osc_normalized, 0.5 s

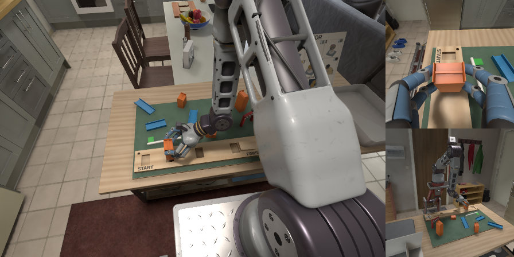R 522 224 115, 0 76 -65, 100 1 1, 46, tips 18 -32 146, 18 30 146, -18 30 146, -18 -31 147. Base. Head -8 55. Camera 170 180 736, 57 -8 -82, -14 -99 0

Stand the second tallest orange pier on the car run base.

[-0.006, 0.030, -0.047, 0.017, 0.020, -0.013, 0.52, 0.000, 0.000, 0.000, 0.000, 0.000, 0.000, 0.000, 0.000, 0.000, 0.000, 0.000, 0.000, 0.000, 0.000, 0.000, 0.000, 0.000]
